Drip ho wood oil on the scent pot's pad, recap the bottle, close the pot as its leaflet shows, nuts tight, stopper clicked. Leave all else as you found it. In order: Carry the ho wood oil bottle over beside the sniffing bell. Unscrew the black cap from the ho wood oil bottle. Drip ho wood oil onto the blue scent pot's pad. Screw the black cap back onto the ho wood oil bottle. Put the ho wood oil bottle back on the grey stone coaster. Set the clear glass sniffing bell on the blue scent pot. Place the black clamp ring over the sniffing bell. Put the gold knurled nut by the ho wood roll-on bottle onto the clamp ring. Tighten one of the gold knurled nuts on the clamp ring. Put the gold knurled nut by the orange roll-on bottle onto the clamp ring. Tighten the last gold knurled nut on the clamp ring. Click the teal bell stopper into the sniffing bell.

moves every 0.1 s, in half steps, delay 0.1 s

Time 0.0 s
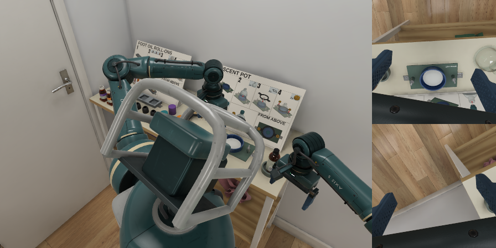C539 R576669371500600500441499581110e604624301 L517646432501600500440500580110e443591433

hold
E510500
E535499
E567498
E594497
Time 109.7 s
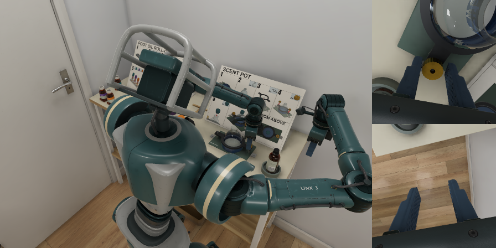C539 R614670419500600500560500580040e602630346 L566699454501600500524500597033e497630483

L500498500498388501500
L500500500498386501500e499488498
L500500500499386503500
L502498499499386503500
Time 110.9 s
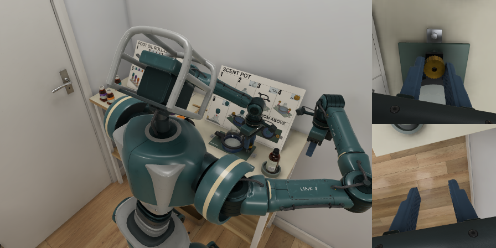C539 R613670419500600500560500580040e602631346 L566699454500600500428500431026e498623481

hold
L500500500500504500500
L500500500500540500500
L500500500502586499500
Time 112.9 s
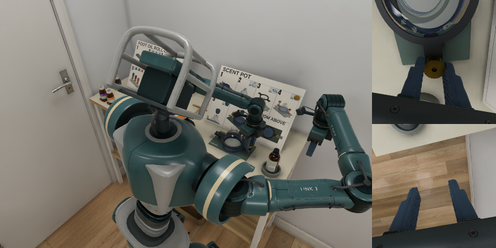C539 R614670419500600500560500580040e602631346 L567699454501600499589500545026e497632483

L496500505503614498500
L496500505503614498500
L499500506503614498500e497502502
L499502506501614497500
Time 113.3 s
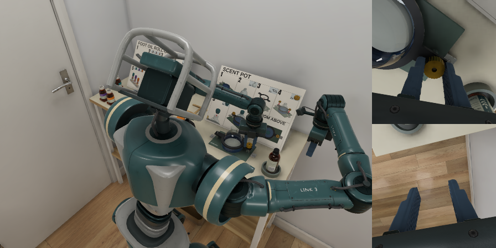C539 R614670419500600500560500580040e602631346 L566699454500600500591500459025e497633483

L499502506501612497500e498504504
L499500506501614497500
L499502503500614496500
Re499502498 L499502503500610496500e496502505
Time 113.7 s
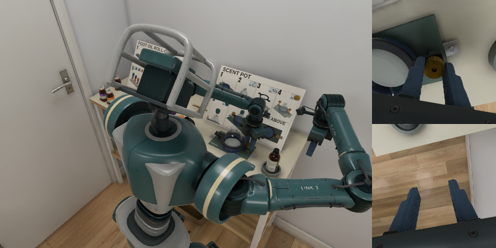C539 R614670419500600500560500580040e602630346 L566699454499600500538500407025e497634483

L499500503501576497500
hold
L499500503500504500500
hold
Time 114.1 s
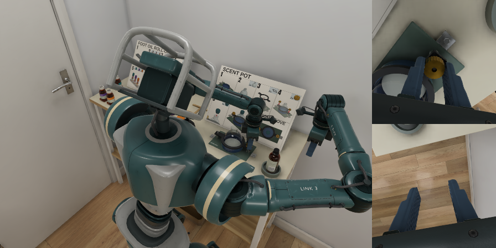C539 R614670419500600500560500580040e602630346 L566699454500600500484500401025e496634483

L499500503500500500510
L499500503500500500508
hold
hold
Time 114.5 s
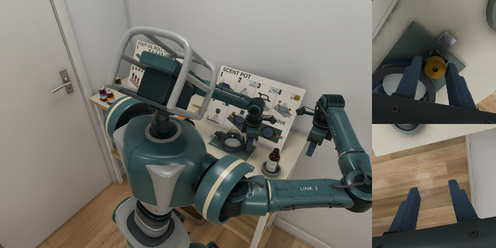C539 R614670419500600500560500580040e602630346 L566699454500600500483500401033e496634483

L502500499500496500500
L500500500500460500500
L500500500500414500500
L500500500498392501500e500496500
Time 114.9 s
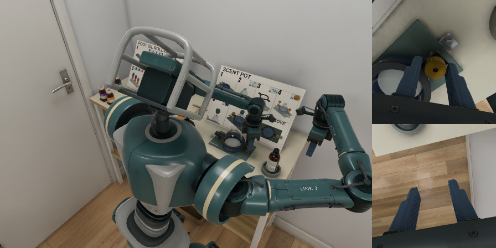C539 R614670419500600500560500580040e602630346 L566699454501600500505500400033e496634483

L499500498498386501500
L500500500498386501500
L500500500499386503500e503496498
Re500504500 L500500500499386503500
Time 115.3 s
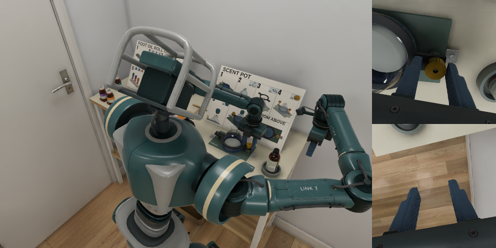C539 R614670419500600500560500580040e602630346 L566699454501600499580499440033e496634484

L502502499500386500500e503492498
Re500508500 L500500500498386501500
L500496500498386501500e503486498
L497502499499386503500
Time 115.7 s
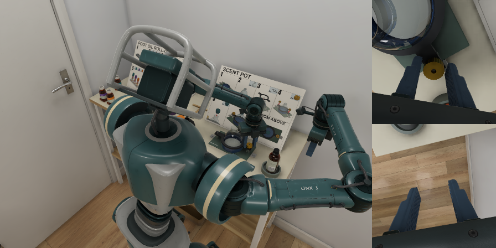C539 R613671419500600500560500580040e602630346 L566699454501600500598499522033e496632484

L500498500499384503500
L500502500499386503500e501494497
L501500502498386501500
L500498500498386501500
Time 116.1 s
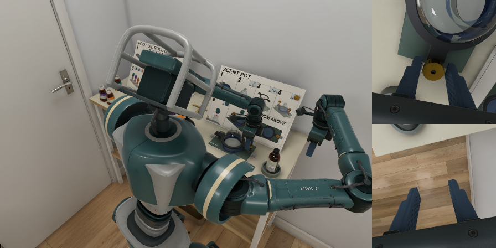C539 R614671419500600500560500580040e602630346 L566699454500600500545500589033e497631483

L500498500498386501500e502492499
L500502500499386503500
L502500499499386503500e504490495
L500500500498386501500
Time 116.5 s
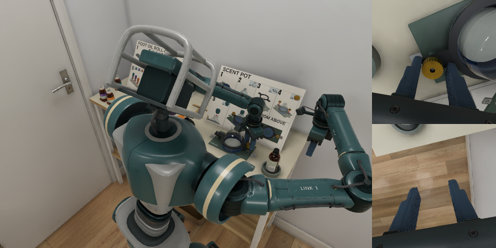C539 R613670419500600500560500580040e602630346 L566699454501600500470500596033e497629483

L500498500500386500500e499486498
L500500500498386501500
L500500500498388501500
L500500500499386503500e501484494
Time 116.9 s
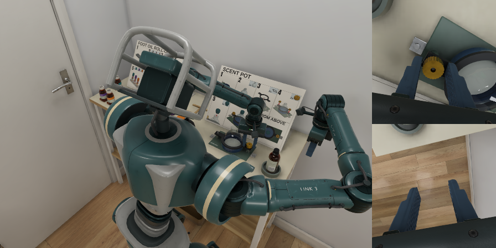C539 R614670419500600500560500580040e602631346 L566699454501600500404501528033e497627482

L500500500499386503500
L502500499498388501500
L500500500498390501483
L498500501500424500500e501486497
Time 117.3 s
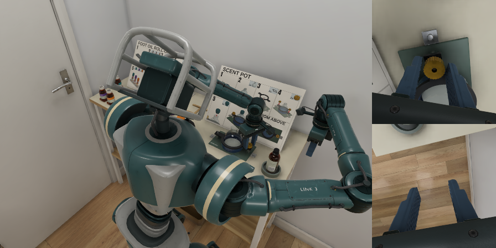C539 R614670419500600500560500580040e602631346 L566699454501600500416500445033e498625481

L500500500500470500500
hold
L500500500500504500500
L500500500500540500500
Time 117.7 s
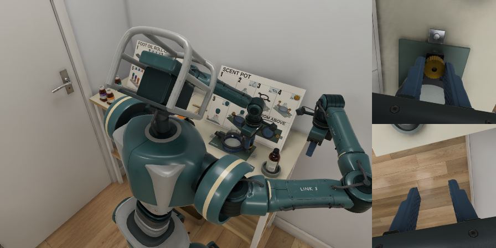C539 R613670419500600500560500580040e602631346 L566699454501600500432500427026e498623481

L500500500502586499500
L500500500502610499500e498512504
L500500500501612497500
L500500500501614497500e498508504
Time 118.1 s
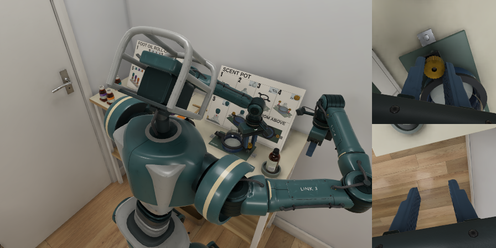C539 R614670419500600500560500580040e602631346 L566699454500600500401500483026e498625481

L500500500501616497500
L497500499501614497500
L497500499501614497500e496508505
L497500499501614497500
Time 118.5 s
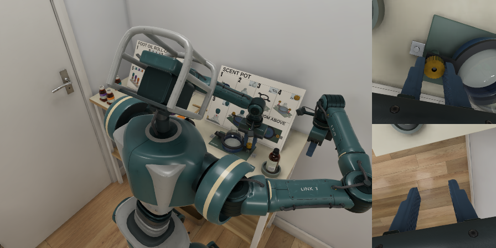C539 R614670419500600500560500580040e602630346 L567699454500600500424500565026e497628482

L496500500501614497500e494506506
L496500500500614500500
L496500500500614500500
L495500503502614499500e499506503
